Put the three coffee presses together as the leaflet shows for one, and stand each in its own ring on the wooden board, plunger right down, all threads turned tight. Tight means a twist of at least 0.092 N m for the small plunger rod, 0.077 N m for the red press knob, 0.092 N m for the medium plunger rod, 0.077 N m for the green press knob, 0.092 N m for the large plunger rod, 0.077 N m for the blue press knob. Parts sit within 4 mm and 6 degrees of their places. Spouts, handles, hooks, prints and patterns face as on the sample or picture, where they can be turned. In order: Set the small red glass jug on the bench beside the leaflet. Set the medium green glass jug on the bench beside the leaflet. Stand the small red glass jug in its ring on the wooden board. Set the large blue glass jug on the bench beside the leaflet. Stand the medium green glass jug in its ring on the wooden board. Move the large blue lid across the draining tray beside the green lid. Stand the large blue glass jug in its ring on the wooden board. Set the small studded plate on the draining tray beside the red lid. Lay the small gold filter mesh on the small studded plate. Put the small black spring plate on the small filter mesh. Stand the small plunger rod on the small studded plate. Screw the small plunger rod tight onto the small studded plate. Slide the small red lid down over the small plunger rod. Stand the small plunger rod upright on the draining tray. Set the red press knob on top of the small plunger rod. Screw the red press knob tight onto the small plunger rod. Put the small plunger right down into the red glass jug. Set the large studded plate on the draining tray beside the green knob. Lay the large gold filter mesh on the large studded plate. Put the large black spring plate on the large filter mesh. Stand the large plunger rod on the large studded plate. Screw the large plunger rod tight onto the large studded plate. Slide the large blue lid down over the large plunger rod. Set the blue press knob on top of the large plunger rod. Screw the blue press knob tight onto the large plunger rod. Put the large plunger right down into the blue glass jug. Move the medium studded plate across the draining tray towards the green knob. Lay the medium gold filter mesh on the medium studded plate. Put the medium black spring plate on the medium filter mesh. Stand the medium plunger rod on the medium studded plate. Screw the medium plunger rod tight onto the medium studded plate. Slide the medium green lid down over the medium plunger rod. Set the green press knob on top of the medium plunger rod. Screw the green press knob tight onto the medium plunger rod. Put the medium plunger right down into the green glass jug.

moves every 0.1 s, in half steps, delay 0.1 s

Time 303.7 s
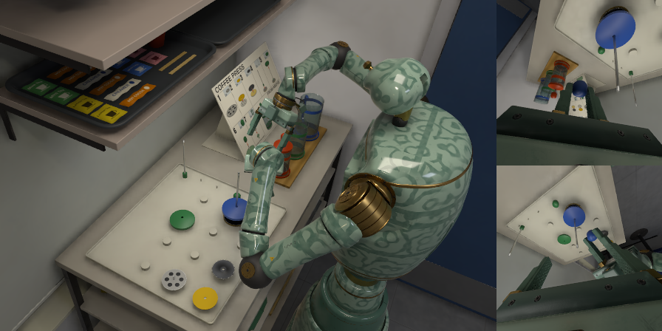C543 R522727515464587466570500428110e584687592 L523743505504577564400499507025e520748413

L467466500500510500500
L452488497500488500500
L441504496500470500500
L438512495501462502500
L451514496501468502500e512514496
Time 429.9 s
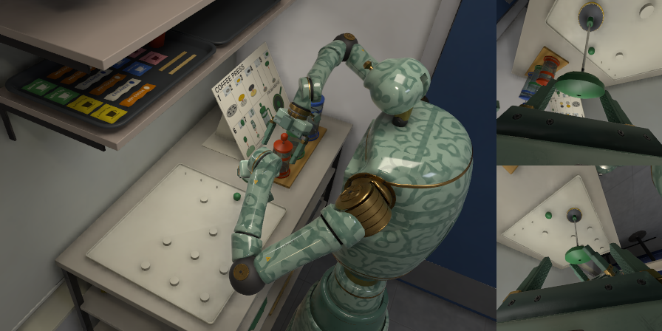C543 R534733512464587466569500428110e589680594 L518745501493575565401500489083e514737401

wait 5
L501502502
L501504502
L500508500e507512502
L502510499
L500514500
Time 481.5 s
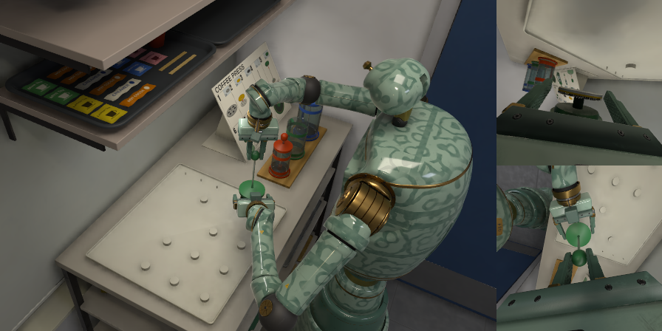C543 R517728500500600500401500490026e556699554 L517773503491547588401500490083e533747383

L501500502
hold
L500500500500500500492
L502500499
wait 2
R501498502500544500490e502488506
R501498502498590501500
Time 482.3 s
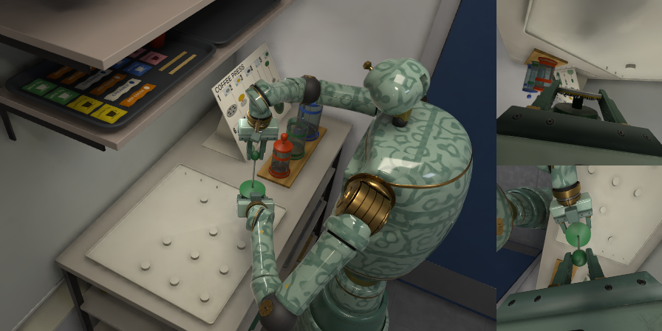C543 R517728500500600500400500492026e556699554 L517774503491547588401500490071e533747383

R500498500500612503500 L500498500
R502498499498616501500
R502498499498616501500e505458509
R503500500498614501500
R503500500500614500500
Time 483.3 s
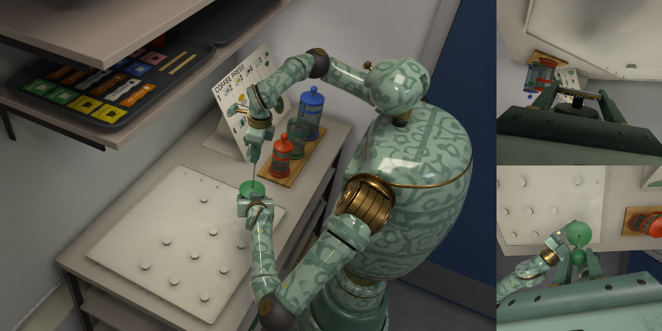C543 R517728500500600500538500593026e560677557 L518774503492547588400500491071e532747383

R503500500500614500500
R503500500498616501500
R503500500500616503500
R501500502501614502500
R502500499500616500500
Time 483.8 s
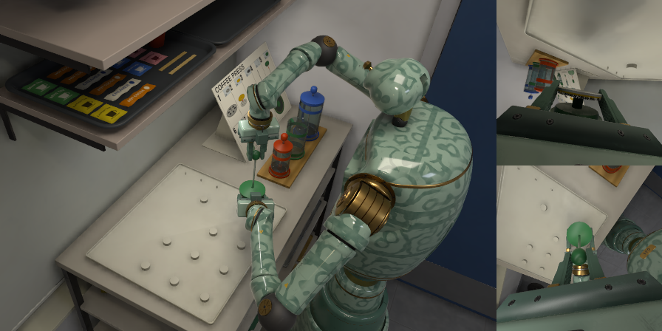C543 R517728500499600500599501515027e563665555 L518774503492547588400499491071e532747383

R502500499500616500500
R503500500501616502500
R503500500501616502500e510474484
R503500500500614503500e502490493
R501500502500614503500e500498500
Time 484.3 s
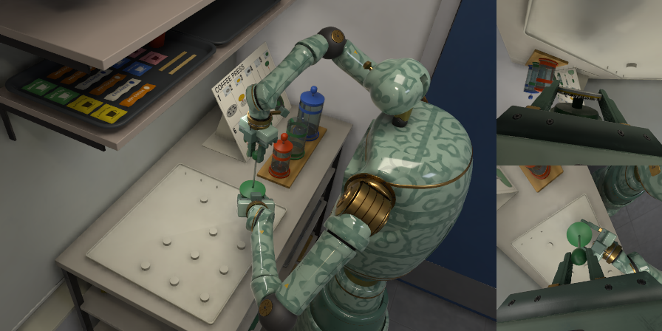C543 R517728500500600500564500423026e566656549 L518774503491547588400499491071e533747383

R501500502501616502500e498502501
R500500500501618502500e498504501
R500500500501616502500e498504501
R500500500500616503500e503496500
R501500502501616502500e502494496
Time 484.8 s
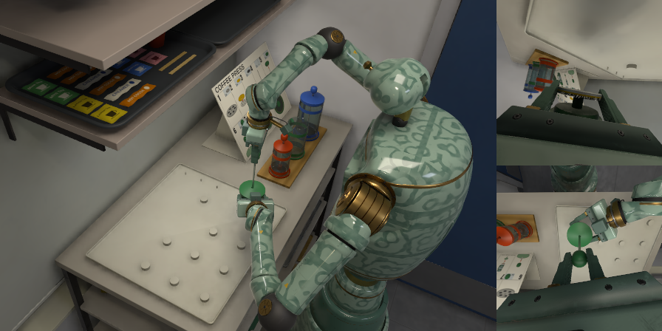C543 R517728500500600500466500406026e566656549 L517774503492547588400500490071e532747383

R503500500501616502500e503494498
R502500499501616502500
R501500502501608502500
R503498500501570502500
R503498500500530500500
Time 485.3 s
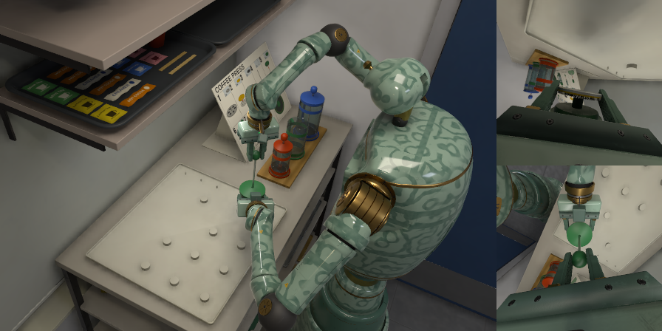C543 R516728500499600500403499475026e567652546 L518774503492547588400500491071e532747383

hold
hold
R500500500502500499500
R502500499502498499500
hold
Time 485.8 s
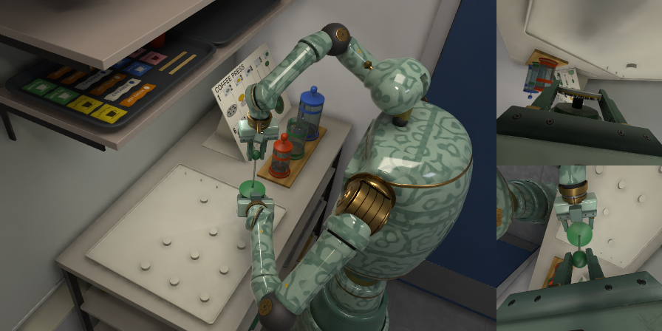C543 R516728500500600500402500480026e568651545 L517774503491547588400500490071e532747383

R503500500500500500500
hold
hold
L500498500502498499539
hold
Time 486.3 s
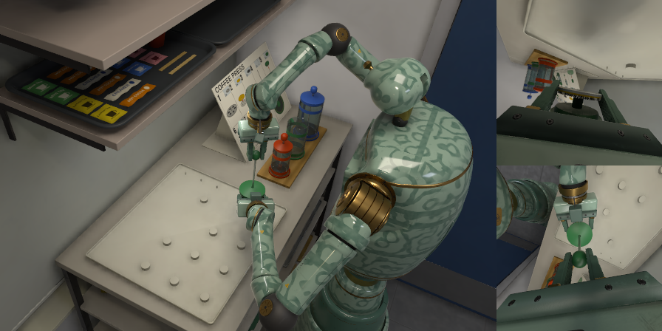C543 R516728500499600500402499479026e568651545 L517774503491547588401499490071e533747383

hold
L503500500499500498500
L502500499
L502500493
L505500483
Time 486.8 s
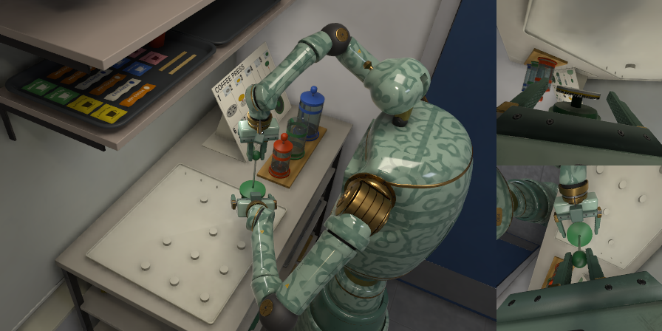C543 R517728500500600500402500479026e568651545 L517773503490547588401500489110e533747383

L505502471
L505504458
L506504452
R502496503500498500500 L505502455
R507490512501494502500 L504502466
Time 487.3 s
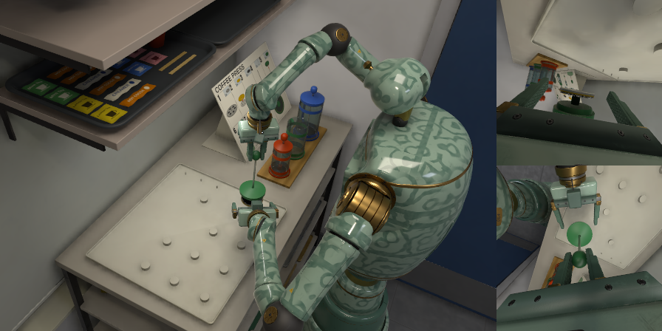C543 R517728500500600500402500479026e568651545 L518774493490547588401500489110e535742375

R514482527501490502500 L504500479
R525468551503484500500 L503500490
R537456573504478502500
R541450585504474502500
R544446588504472502500
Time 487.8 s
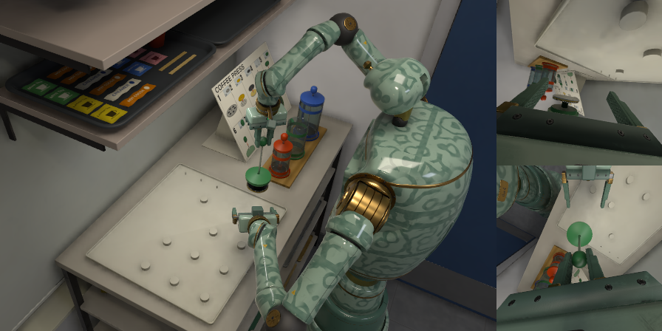C543 R523721512497600502406498466026e574647555 L519775489490547588401500489110e536738370

R545446589504470502500
R545446589504470502500
R546446591506470501500
R546446591506470501500
R545450589504470502500
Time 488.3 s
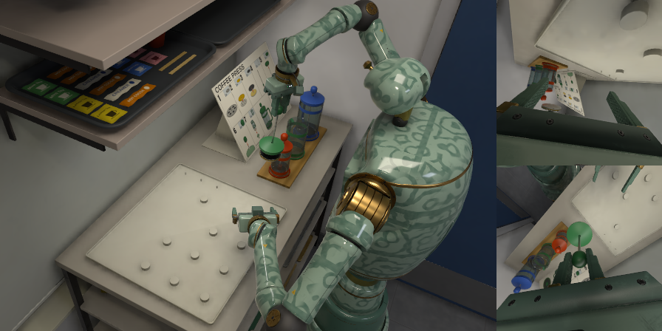C543 R534707535494600504419497442026e592644575 L519775489490547588401500489110e536738370

R543456591504472502500
R546472594505472503500
R547492593507470502500
R547510595506470501500
R548520597504470502500
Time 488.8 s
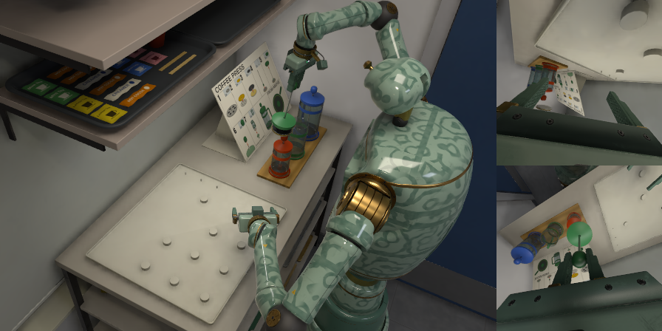C543 R546701559489599506437498422026e612649590 L519775489490547588401500489110e536738370

R548526597504472502500
R548526597504472502500
R547526593504472502500
R544524588504474502500
R535518567506480501500
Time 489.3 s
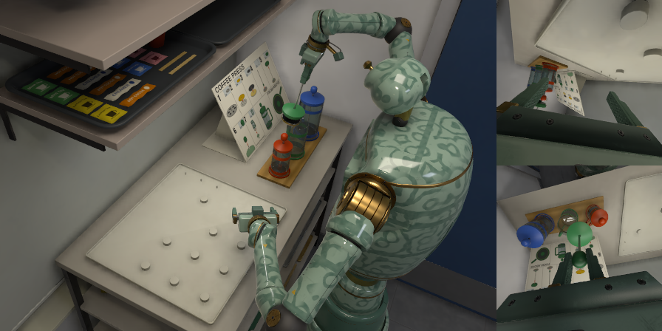C543 R559708584485599505459498409026e632667603 L519775490490547588401500489110e536738370

R522510544504486502500
R510504520
R503500508502498499500
hold
R499498498500500500500
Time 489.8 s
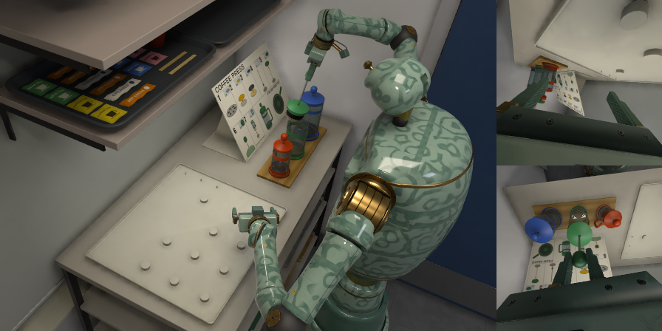C543 R563710592484598506467500405026e639674604 L519775490490547588401500489110e536738370

R500498497
hold
hold
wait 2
R504500499
R509502495
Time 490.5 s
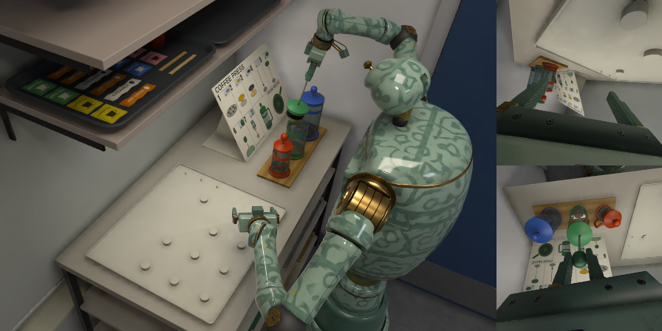C543 R563710592484598506467500406026e639674604 L519775490490547588401500489110e536738370

R515506490501500502500
R519510488502500503500
R520512490
R518514491500500503500
R512518493
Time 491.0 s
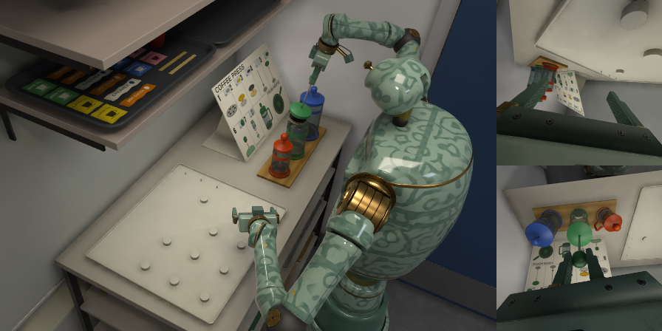C543 R567713590482598507467501406026e643677605 L519775490490547588401500489110e536738370

R505520496
R502520499
R502518499
R500516500502500499500
R497514500500500497500
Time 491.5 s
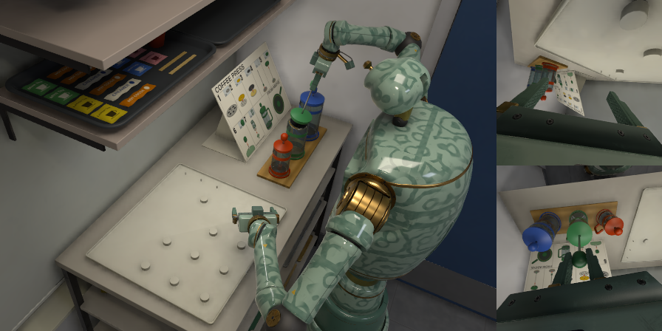C543 R568718589482598507467500406026e645680605 L519775490490547588401500489110e536738370

R490510503497500492500
R484506505496500488500
R479504506495500484500
R478504507495500484500
R479508506494500487500
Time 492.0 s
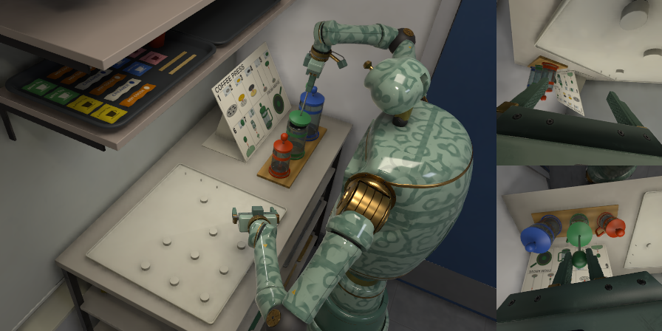C543 R564721590491600504467501406026e639677605 L519775490490547588401500489110e536738370

R484514505497500490500
R490522503498500494500
R496530501
R500544500
R500556500
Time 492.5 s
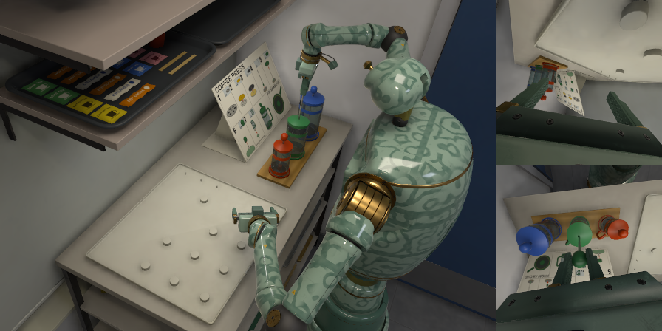C543 R561726592498600502467501406026e632676605 L519775490490547588401500489110e536738370

R500564500
R500568500
R500570500
R500566500
R499556498
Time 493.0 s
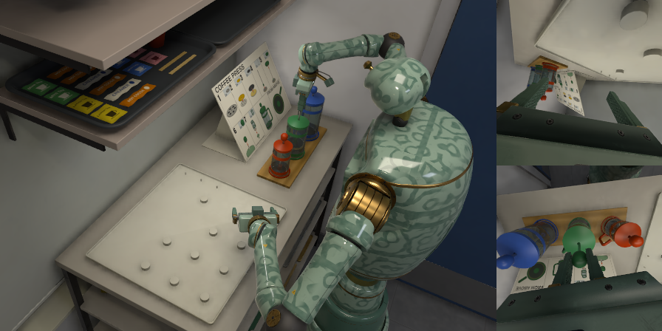C543 R560744592498600502467501406026e631682607 L519775489490547588401500489110e536738370

R500544497
R500530497
R502520499
R500512500
R500514500
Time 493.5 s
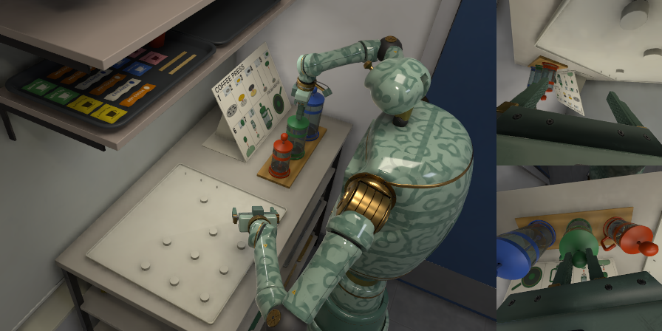C543 R560752592497600502467501406026e631686607 L519775489490547588401500489110e536738370

hold
R502514499
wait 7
R502512499
R502510499
R502506499
R502502499
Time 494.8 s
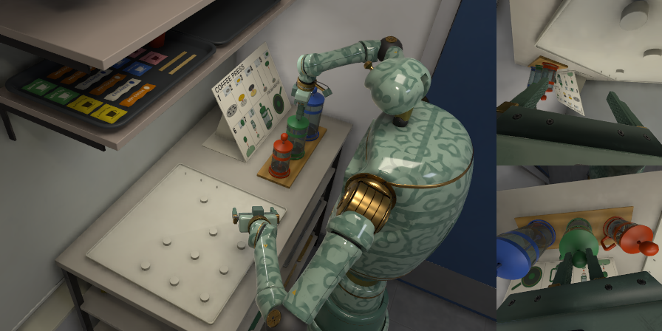C543 R560752592497600502467501406026e631686607 L519775489490547588401500489110e536738370

R502498499499500498500
hold
hold
hold
R500496497499502498500
R500496497499504498500
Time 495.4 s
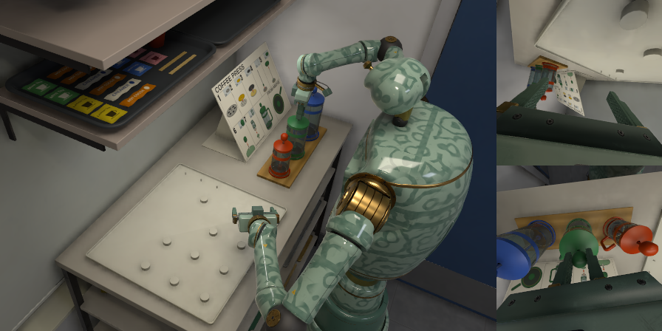C543 R560752592497600502467501406026e631686607 L519775490490547588401500489110e536738370

R500498500500508500500
R500498500500510500500 L502500499
R502498499500512500500
R500498497500512500500
R502498499500510500500
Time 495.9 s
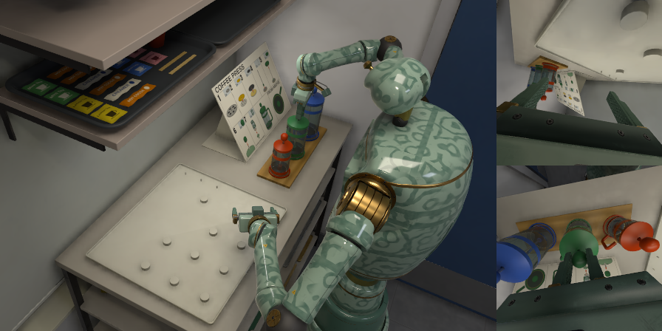C543 R560752592498600502461501408026e630686607 L519775489490547588401500489110e536738370

R500498500500506500500
hold
hold
R500500497
R500502497
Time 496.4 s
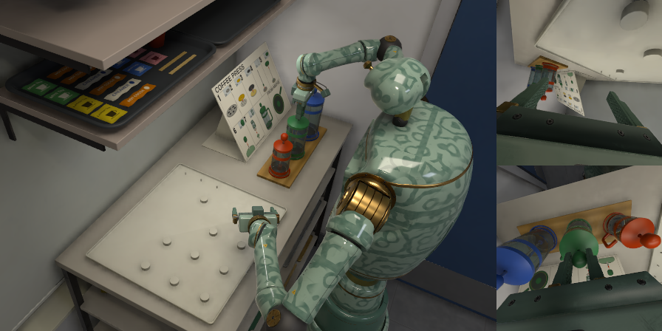C543 R560752592498600502456501410026e630686607 L519775490490547588401500489110e536738370

R502506499
R500510500
R500512500
R502514499
hold
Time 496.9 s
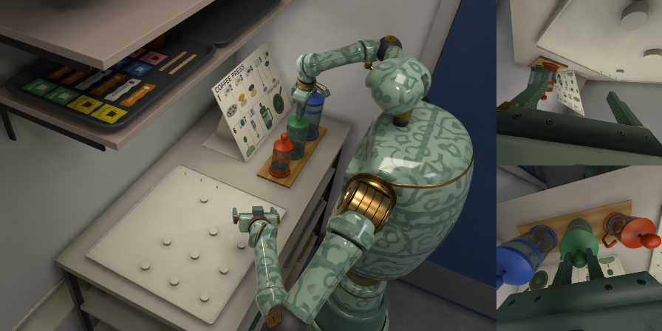C543 R560752592498600502456501410026e630686607 L519775489490547588401500489110e536738370

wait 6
R502516499
hold
R502518499
hold
R502520499
hold
hold
R502518499
R502514499
R502508499
R502500499
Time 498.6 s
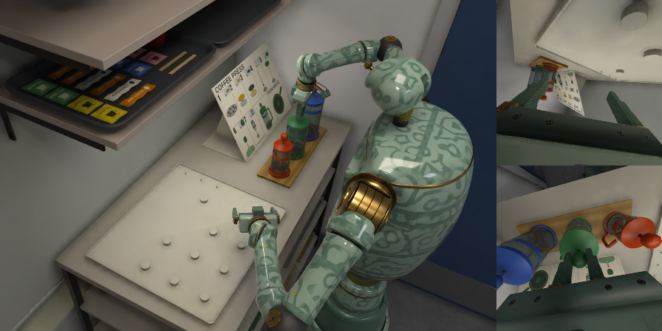C543 R560752592497600503456501410026e630686607 L519775489490547588401500489110e536738370

R503496500
R501494502
R500496503
R500502503
R501508502
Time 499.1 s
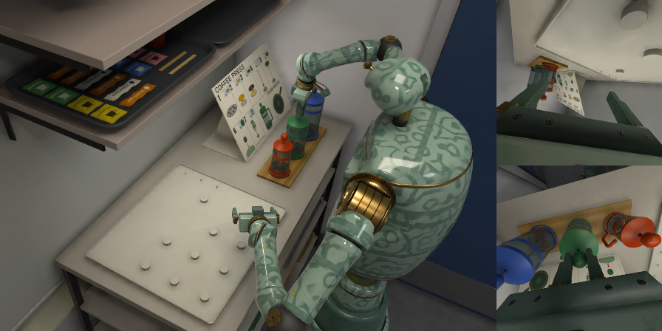C543 R560751592498600502456501410026e630686607 L519775489490547588401500489110e536738370

R501512502
R500514500
R500516500
hold
hold
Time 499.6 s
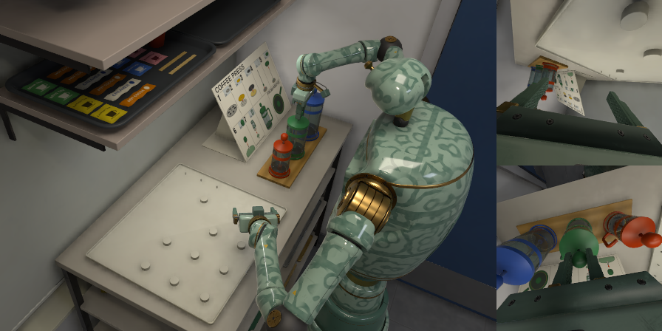C543 R560752592498600502456501410026e630686607 L519775489490547588401500489110e536738370

hold
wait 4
R501516502499500498520 L504498515500500500479
R501514502e499498498 L511498530
R500500503e500492497 L522496554
R502480499 L533492571500502500500
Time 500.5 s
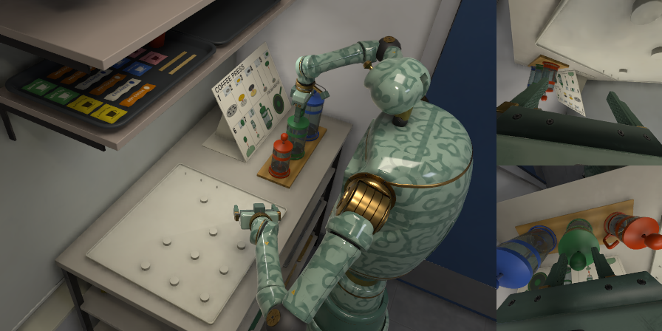C543 R560754593498600501456501410046e630687607 L520774494490547588401500489110e536741373

R503464498 L539490582
R500450500500500500540 L540490586
R503436500500500500540 L540492590
R506426498500500500535 L542490589500502500500
R509418495 L542490589
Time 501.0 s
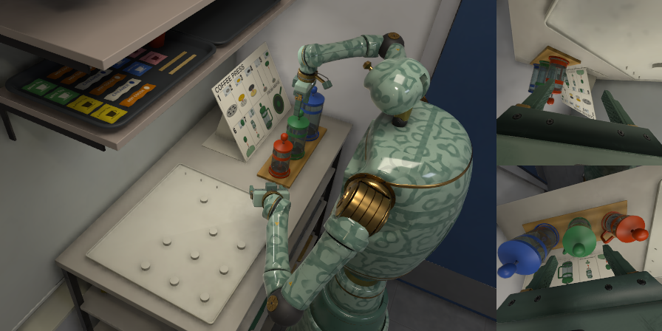C543 R560742592498600501456500410086e631683607 L531772516492547588400500491089e539758394

R511420494 L541490587
R508438497 L541492587
R506458498 L540492586500502500500
R503480500 L538492584
R502494499 L536492578
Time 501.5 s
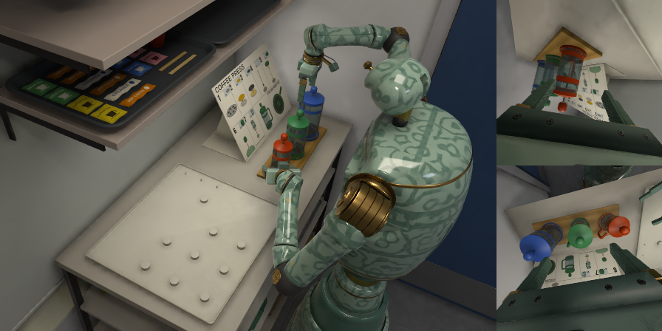C543 R562725591498600501456500410110e634677605 L541770540493547588400500492089e544766420

L527492560
L517494538
L510498515
hold
hold
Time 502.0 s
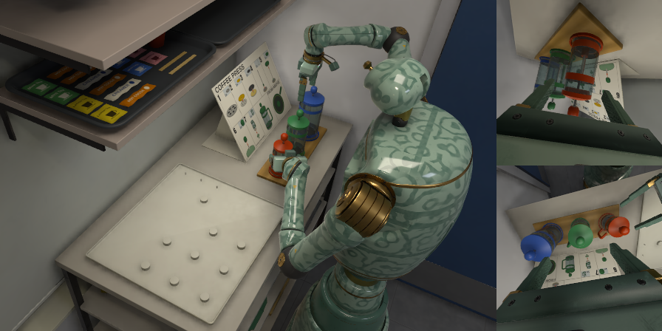C543 R563725591498600501456500410110e633676605 L547769551493547588400500492089e548767434

hold
L500500500
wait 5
L498502504
L499506511
L497510522
L497514528
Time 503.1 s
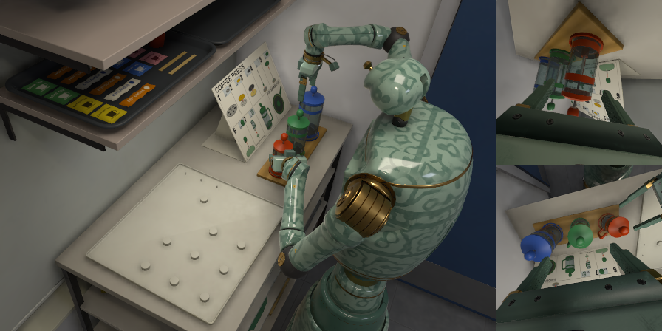C543 R563725591498600501456500410110e633676605 L546769552493547588400500492089e548767435

L496516534
L497518535
L497518535
L498516530
L499512524
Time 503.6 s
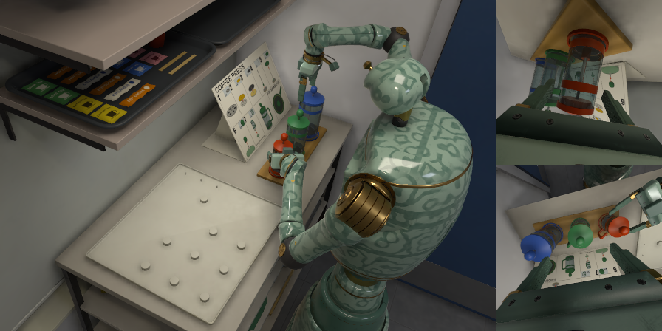C543 R563725591498600501456500410110e633676605 L545774561493547588400500492089e549765442

L498508514
L501504507
L501500502
hold
L500498497500502500473
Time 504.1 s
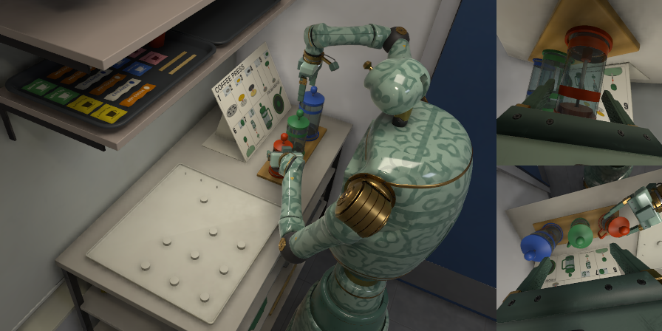C543 R563725591498600501456500410110e633676605 L545776565493547588400500492089e549764446

hold
L500500500
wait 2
L500498500500500500493
hold
L501496502
hold
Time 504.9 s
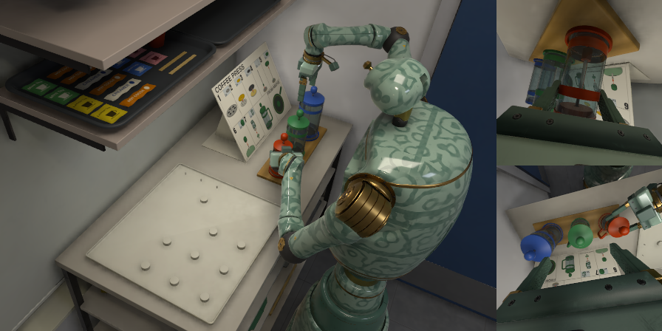C543 R563725591498600501456500410110e633676605 L545776565494547588400500493068e548764445

L502496503
L503498500
L503500500
hold
hold
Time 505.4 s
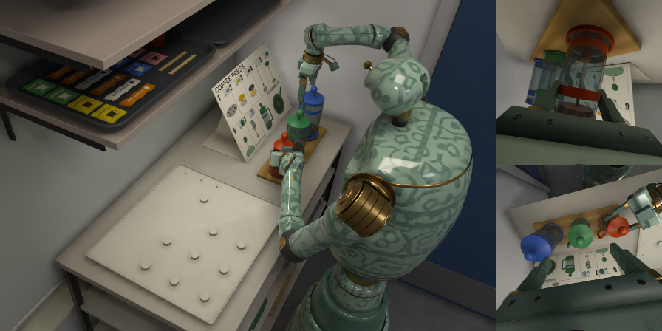C543 R563725591498600501456500410110e633676605 L546776566494547588400500493068e549764446

hold
L502500499500500500522
hold
hold
hold
L499498496
